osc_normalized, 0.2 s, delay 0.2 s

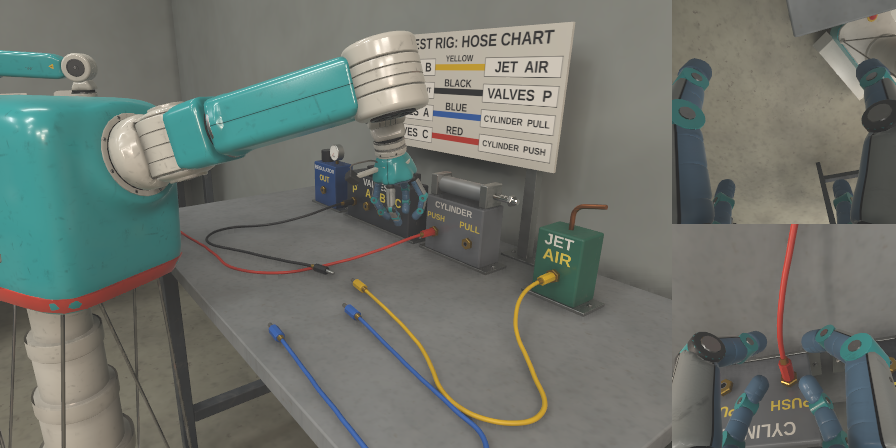R 407 -500 101, 18 -13 -97, 98 6 17, 40, tips 0 -27 123, 27 0 123, 0 27 123, -27 0 123. L 369 328 171, 0 0 -100, 0 -100 0, 126, tips 0 73 123, 73 0 123, 0 -73 123, -73 0 123. Base. Camera -478 -793 385, 85 42 -31, 44 -90 -1

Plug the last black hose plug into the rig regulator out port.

[-0.163, 0.182, -0.031, 0.020, 0.006, -0.401, 0.37, 0.000, 0.000, 0.000, 0.000, 0.000, 0.000, 0.000, 0.000, 0.000, 0.000, 0.000, 0.000, 0.000, 0.000, 0.000, 0.000, 0.000, 0.000, -1.00, 0.000, 0.000, 0.000, 0.000, 0.000, 0.000, 0.000, 0.000, 0.000, 0.000, 0.000, 0.000, 0.000, 0.000, 0.000]
